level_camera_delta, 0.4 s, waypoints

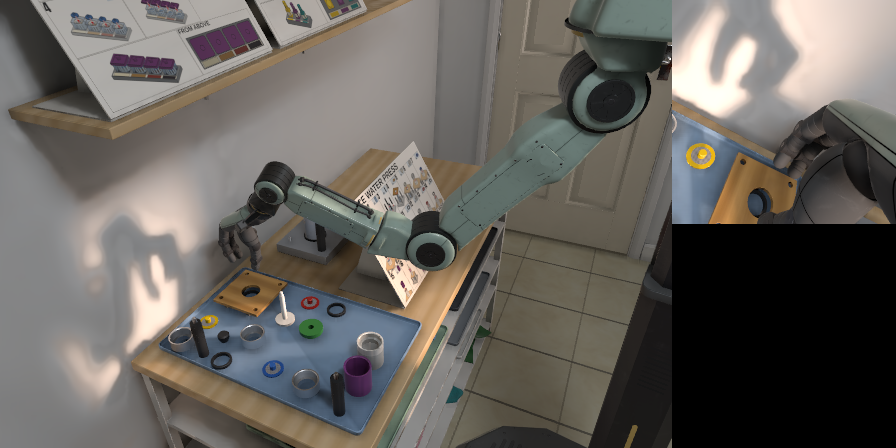R -262 708 990, 0 100 0, -78 0 62, 50, tips 20 22 149, 31 90 150, 8 90 150, -13 48 79. Base. Camera 877, -3 53 85, 100 6 0

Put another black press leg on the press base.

R410512366499474500499t500500500i500500500m500500500r500500500 B500500500
